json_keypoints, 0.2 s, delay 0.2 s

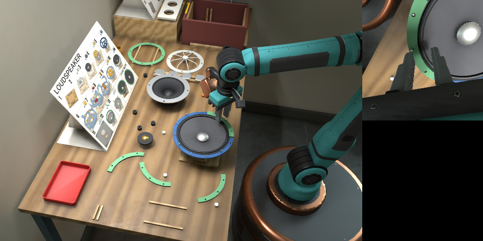R 442 90 949, 1 1 -100, 66 75 1, 26. Base. Camera 448 965 1848, 11 -67 -73, -98 -18 3
{"arm": {"points": [441.0, 89.1, 1069.5, 426.6, 72.7, 949.3, 457.2, 107.1, 949.7]}, "base": [0.0, 0.0, 0.000]}

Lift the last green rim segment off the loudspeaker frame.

{"arm": {"points": [428.6, 84.2, 1064.1, 412.6, 67.6, 944.1, 445.2, 100.2, 944.1]}}
